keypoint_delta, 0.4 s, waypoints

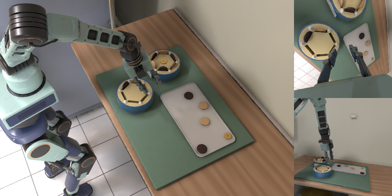R 31 1044 797, 35 94 4, 91 -35 24, 51. Camera 1180, 1 82 58, 100 -1 0

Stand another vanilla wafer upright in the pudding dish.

R577516429512488578513483527
